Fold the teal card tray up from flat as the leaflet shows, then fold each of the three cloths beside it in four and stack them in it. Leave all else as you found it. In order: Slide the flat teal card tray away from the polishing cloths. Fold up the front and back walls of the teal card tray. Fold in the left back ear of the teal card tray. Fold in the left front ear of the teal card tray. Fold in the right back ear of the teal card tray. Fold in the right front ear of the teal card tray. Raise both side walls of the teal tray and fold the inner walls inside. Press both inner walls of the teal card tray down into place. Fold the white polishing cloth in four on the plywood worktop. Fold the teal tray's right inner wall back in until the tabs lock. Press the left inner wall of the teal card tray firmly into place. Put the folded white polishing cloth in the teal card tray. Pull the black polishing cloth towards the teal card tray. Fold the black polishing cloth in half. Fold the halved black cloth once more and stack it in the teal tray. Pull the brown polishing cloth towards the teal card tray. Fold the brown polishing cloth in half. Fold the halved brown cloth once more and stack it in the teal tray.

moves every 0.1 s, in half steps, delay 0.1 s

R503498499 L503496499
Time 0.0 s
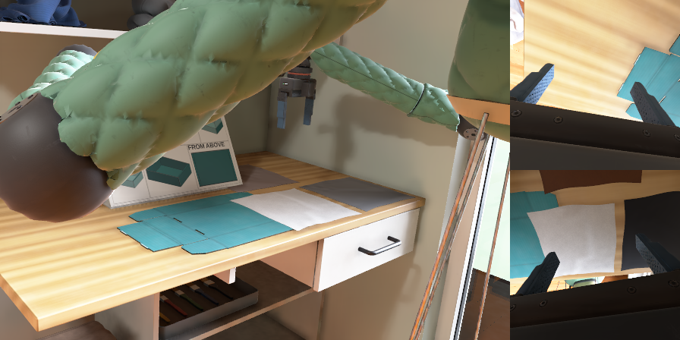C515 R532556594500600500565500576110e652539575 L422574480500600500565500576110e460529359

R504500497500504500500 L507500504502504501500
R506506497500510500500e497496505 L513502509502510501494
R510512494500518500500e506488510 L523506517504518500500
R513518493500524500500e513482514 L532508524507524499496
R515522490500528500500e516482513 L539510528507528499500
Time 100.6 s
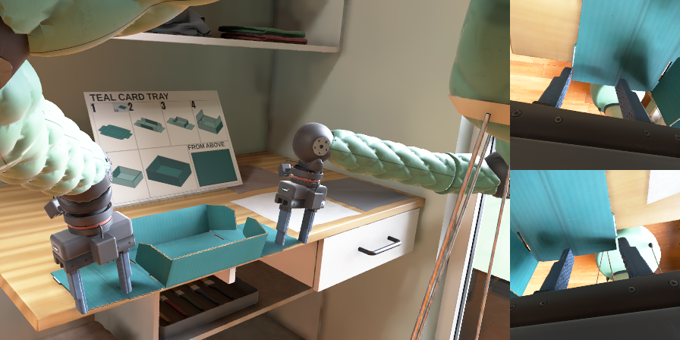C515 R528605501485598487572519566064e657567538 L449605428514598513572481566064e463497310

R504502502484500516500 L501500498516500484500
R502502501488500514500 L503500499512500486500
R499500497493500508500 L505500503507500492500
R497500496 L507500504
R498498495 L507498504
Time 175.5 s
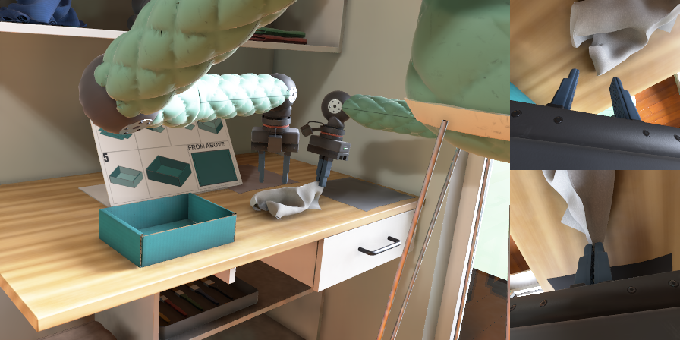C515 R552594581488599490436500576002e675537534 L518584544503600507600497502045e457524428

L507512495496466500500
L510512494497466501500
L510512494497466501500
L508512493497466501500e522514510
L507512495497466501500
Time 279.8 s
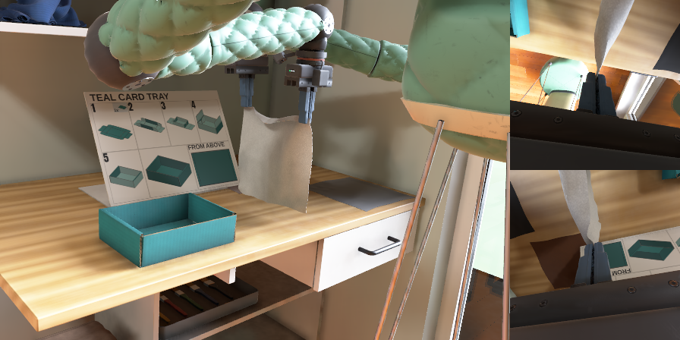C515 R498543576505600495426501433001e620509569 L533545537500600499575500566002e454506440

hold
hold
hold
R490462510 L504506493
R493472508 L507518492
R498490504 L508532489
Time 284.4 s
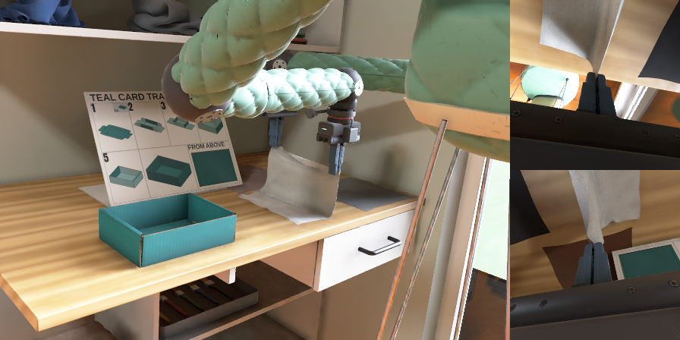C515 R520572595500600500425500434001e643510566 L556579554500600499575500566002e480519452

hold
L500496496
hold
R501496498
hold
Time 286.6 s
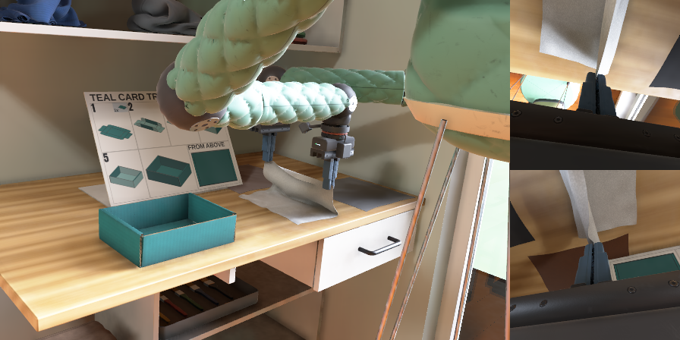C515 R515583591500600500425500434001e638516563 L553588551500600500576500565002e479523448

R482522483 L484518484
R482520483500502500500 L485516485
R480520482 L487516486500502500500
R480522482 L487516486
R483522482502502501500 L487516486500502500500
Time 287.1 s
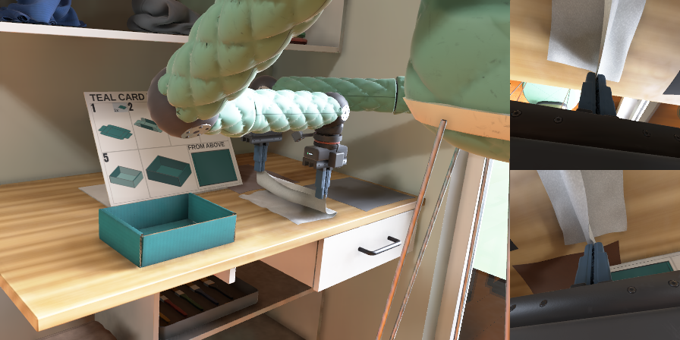C515 R509589587500600500424500435001e633520561 L548593548500600500576500564002e476525445

R483522482 L487516486
R482522483 L487516486
R482522483 L487514486500502500500
R482522483500502500500 L485514485e496500498
R482522483 L483516486
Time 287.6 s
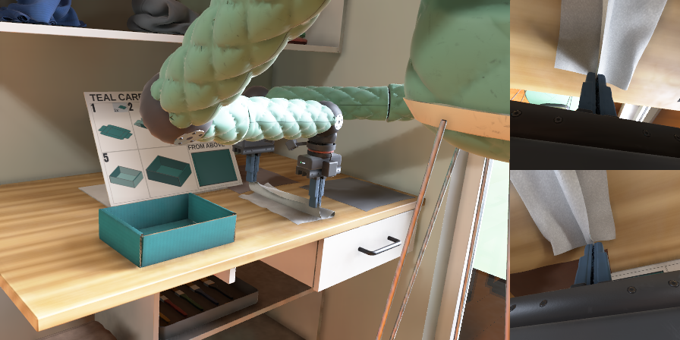C515 R504596583500600500423500436001e628524559 L545598545500600500577500563002e474527441

R482522483 L483516486
R482522483 L485518485500502500500
R486516488 L488512489
R491510491 L491508491
R497504494 L495502493
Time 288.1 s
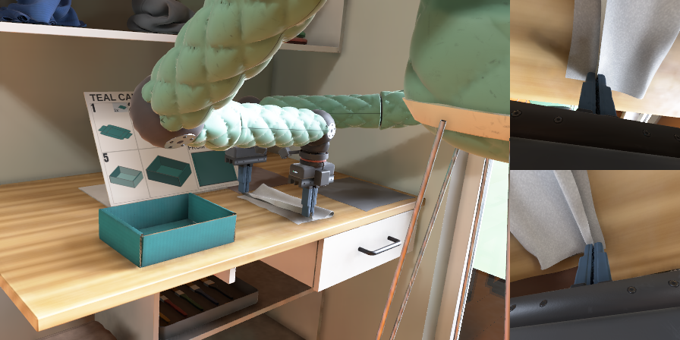C515 R500603580500600500422500437001e623528557 L540603542500600500578500562002e471528438

hold
hold
hold
R497498496500500500511 L495500493500500500518
R494500494500500500519 L490500490500500500534
R493500492 L485500485
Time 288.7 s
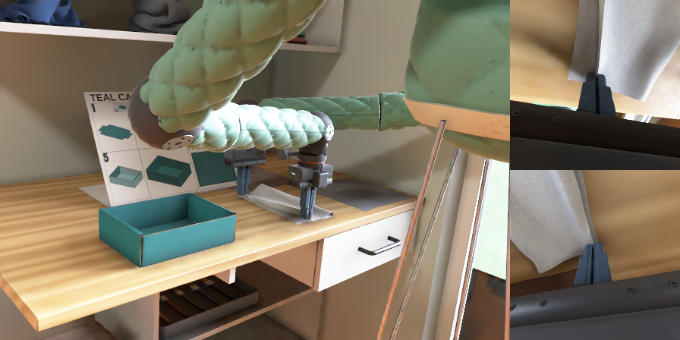C515 R499604579500600500422500437001e622528556 L540604541500600500578500563002e470528437

R493498492500500500523 L485500485500500500534
R495496493 L487500486
R497496494 L491498491
L495496493
hold
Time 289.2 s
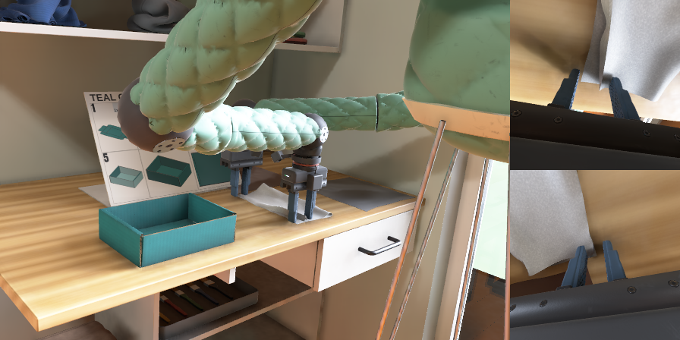C515 R497604578500600499422500437024e621529556 L536605538500600499578500563044e468529434

hold
R499496497
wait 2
R500486496 L501490498
R498476495 L501482498
R499468497 L501476498
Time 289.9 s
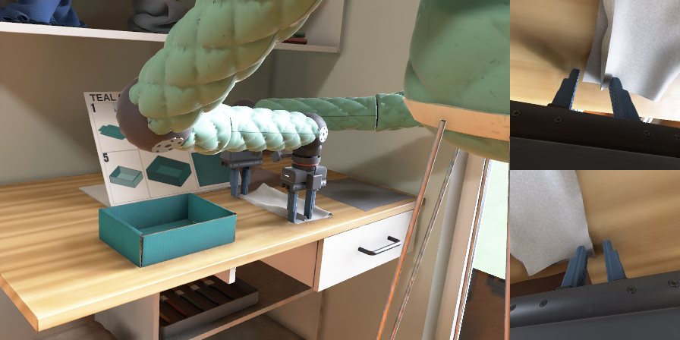C515 R497604578500600499422500437024e621529556 L536604538500600499578500563044e467529434

R499466497 L499474497e497488510
R503464499 L499472497e495486509
R504464500 L499472497
R505468503 L502476496
R504476502 L502480496
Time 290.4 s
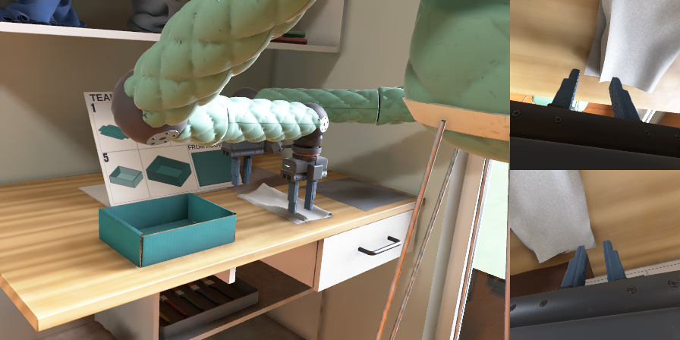C515 R498596578500600500422500437024e622526558 L536598538500600500578500563044e465526435

R504486500
L501494498
hold
hold
Re486510492
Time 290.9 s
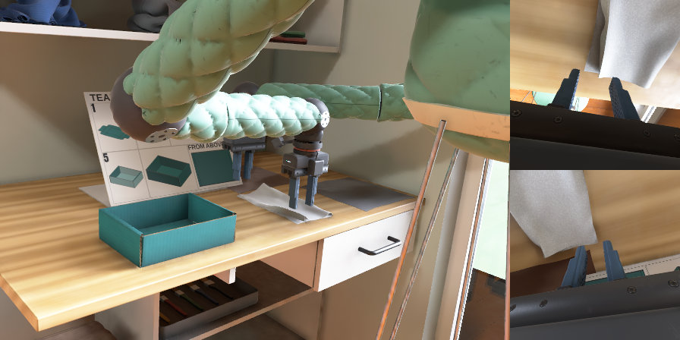C515 R498593578500600499422500437024e623525559 L536596538500600499578500563044e465525435

R499496497e486532476
Re482552461
Re481562451
Re478562447
Re473562445
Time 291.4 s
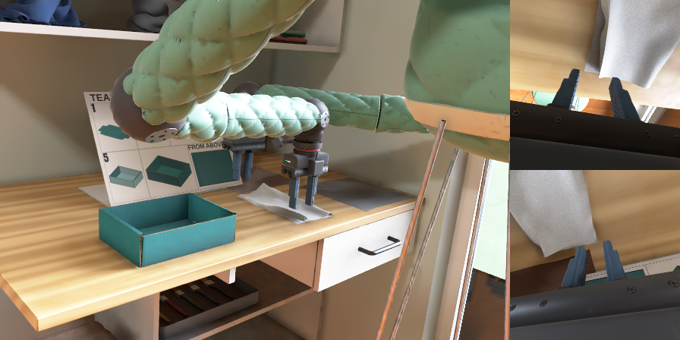C515 R498593578500600499422499437024e622534552 L536596538500600499578500563044e465525435

Re470560443
Re468556442
Re465552443
Re462550441
Re458546439
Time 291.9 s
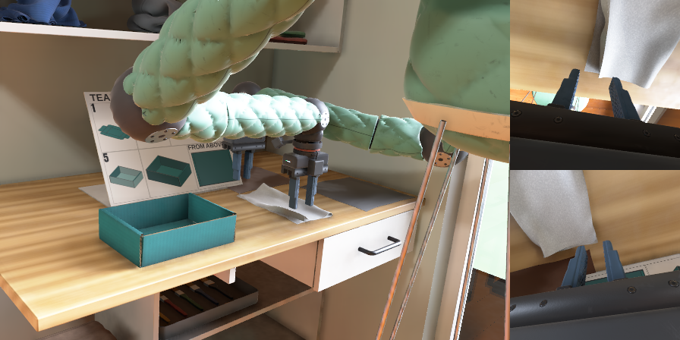C515 R498593578500600499422499437024e617549537 L536596538500600499578500563044e465525435

Re461536447
hold
R501496498
hold
hold
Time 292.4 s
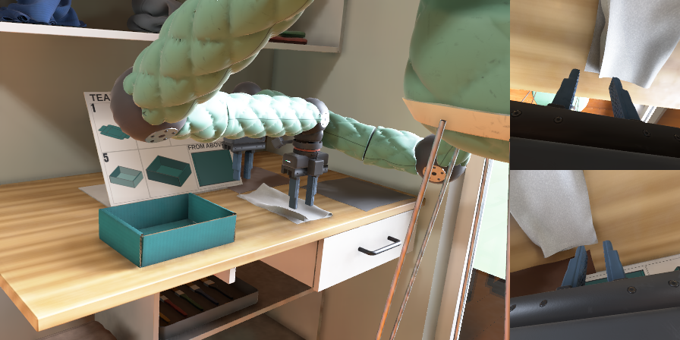C515 R498593578500600499422499437024e612557527 L536596538500600499578500563044e465525435

hold
R505494503500508500500 L497494496500506500500
R514490508498514499504e500490513 L496490498502514501500
R523488512498522499500e511482526 L494488499502522501500
R530486516496528498508e515478531 L494486499500528500500
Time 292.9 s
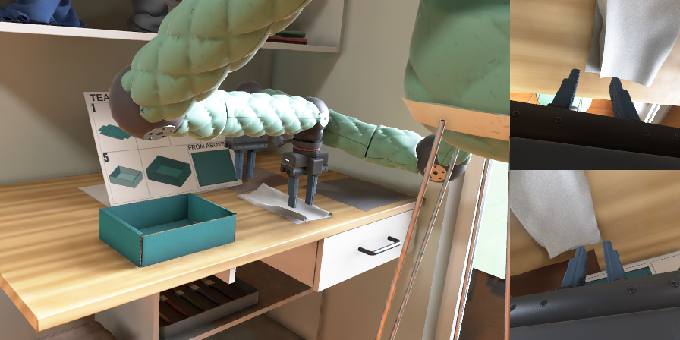C515 R500592580500600499418499442027e613556528 L535595538500600500582500557044e464524435

R535484519495532497500e510486519 L493486501500532500500
R533484518495534497503 L495486502501534498500
R535486515495534497500 L492486502501534498500
R533488511495534497504 L490486501500534500500
R534488509495536497500 L492488502500536500500
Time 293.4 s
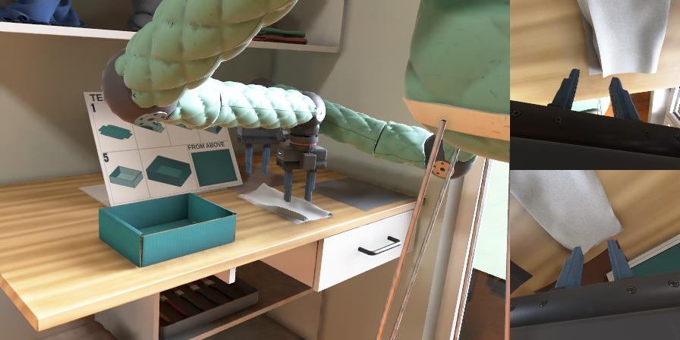C515 R509589585501600494405499469039e619555530 L533593539500600500595500530044e461519437

R532490508495536497500 L491490504500536500503e498476517
R529494505494534499500e507500499 L490494506502534501500e498478517
R529496502493534501504e519492510 L492496507502534501500e500482516
R530496503495534502500e527488517 L492496507500534500500e501486514
R530496500495534502500e527486517 L492496507500534500500e503484515
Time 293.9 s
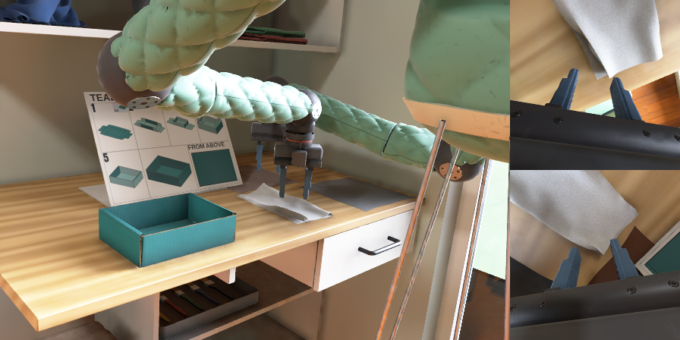C515 R517588587499599488400499501043e624556529 L531592541500600501600500498047e459513439

R530496498492534502500e532486517 L490498506500536500500
R530496496492534502503e532488513 L490496506500536500500
R531496494492534502500e523498499 L488496509500534500500
R530496491492534502500e517508486 L490496510500534500503
R531498489492534502500e524506490 L487498511500534500500
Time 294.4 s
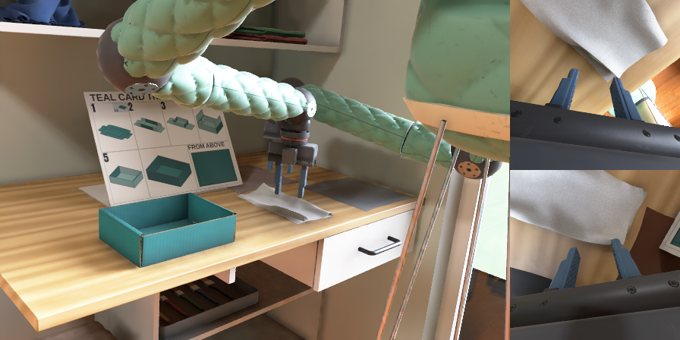C515 R525588587492598482405498533046e635554531 L528591544500600500594500467047e458509442

R530496487492534502503e533496497 L486496513500536500500
R529496484492534502500e530502491 L484496516500536500500
R527498480492534502500e520514475 L484496521502534501500
R523506469494534503500 L484504530502534501500
R520512463495534504500 L481508540500532500500
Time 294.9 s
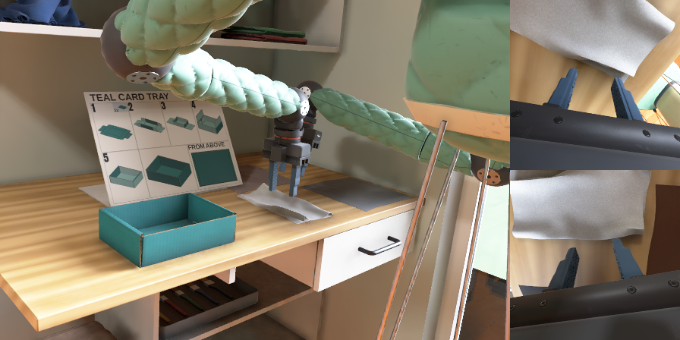C515 R532588583484596479420500561049e645556526 L524592550500600500579500438050e458504445

R513520459496530503500 L483512543500526500500
R508522461496522503500 L487512541502520501500
R502520467499516502500 L492512532502516501500
R502514476499512502500 L491508520500510500500
R500504487 L495500509
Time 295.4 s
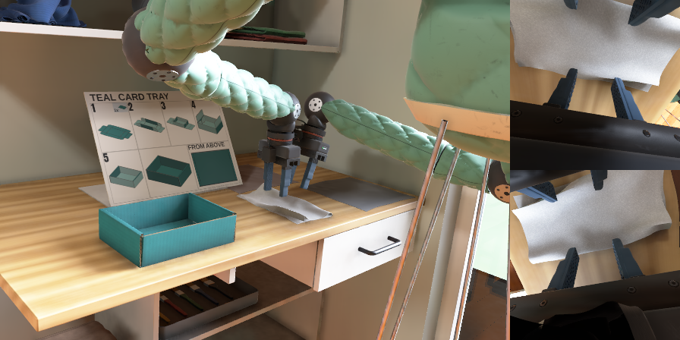C515 R535594574477595481436499577049e650562514 L521596560500600500564500424050e465504451

hold
hold
hold
R500506496 L501506498
R498514495499500502500 L501516498
R498522495496500503500 L504522497
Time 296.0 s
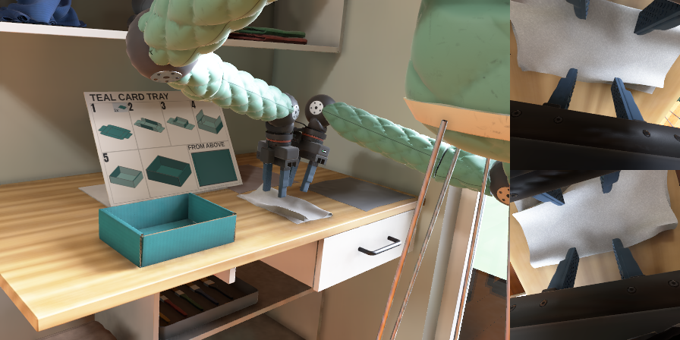C515 R535597573476595480437500578049e651563511 L520598561500600500564500423050e467505452

R498522495496500503500 L502524496502502501500
R498524495498500504500e484508491 L502524496
R499526497 L499524497
R499522497 L501520498500500500500e524510511
R500516496 L501516498
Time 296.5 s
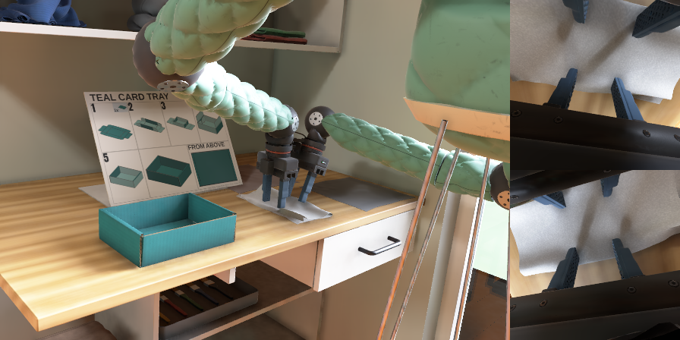C515 R534603573474594479437500577049e650565509 L520604561500600501563501423049e469508452

R499508497 L501506498
hold
hold
hold
R501498498500500500492 L501500498500500500492
hold
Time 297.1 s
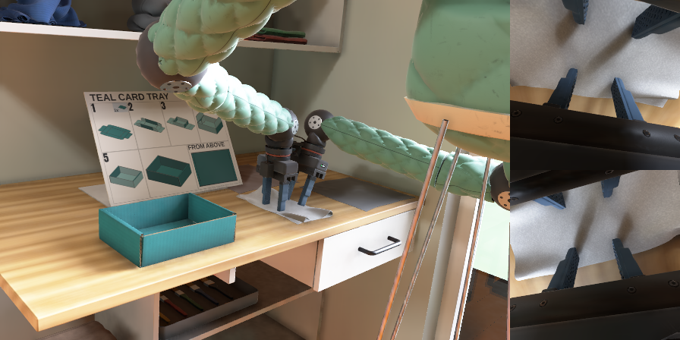C515 R534605573474594479437500577049e650565508 L520606561500600500563500422050e470508453

R501498498500500500490
L500500496
R500498496500500500509
hold
hold
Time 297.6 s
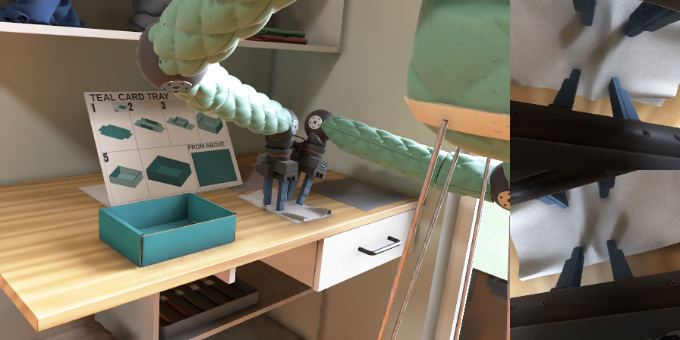C515 R534605573474594478437500577038e650565508 L520606561500600500563500422042e470508453

L500500496500500500503
R501498498500500500492 L500500496500500500494
hold
L499500497502500501490
hold
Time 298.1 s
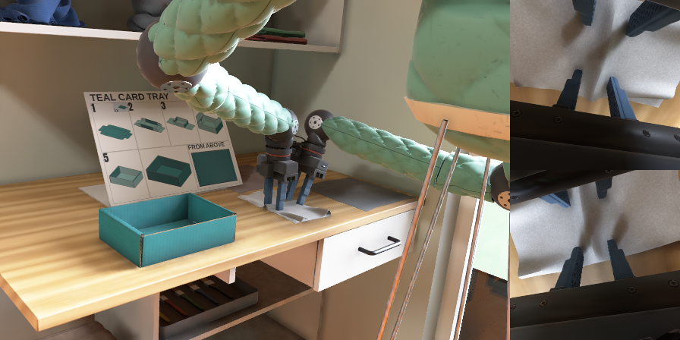C515 R534605573474594478437500578036e650565508 L520606561500600500563500422035e470508453

L500502496500500500503
R499498497500500500495 L500502496500500500496
hold
hold
hold
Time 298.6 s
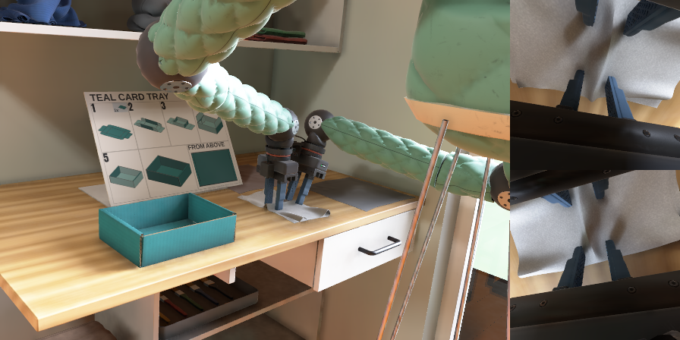C515 R534605573474594478437500578031e650565509 L520606561499600500563501422031e470508453

R499498497500500500493 L499500497501500498492
hold
hold
hold
R502498496502498501494 L502502496500500500495
hold
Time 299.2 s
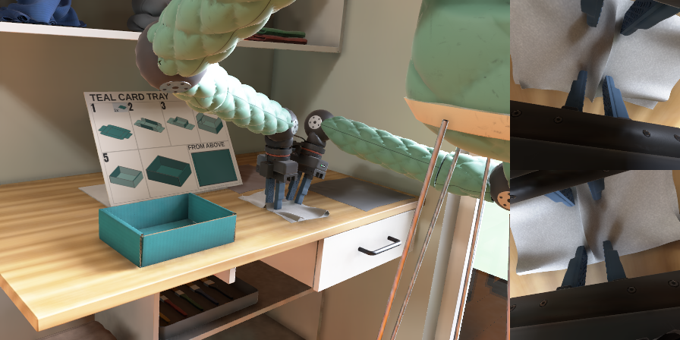C515 R534605573474594478437500578024e649565509 L520606561500600501563500422023e469508452

R500498496500500500500
hold
R501498498500500500493 L500502496500500500493
hold
hold
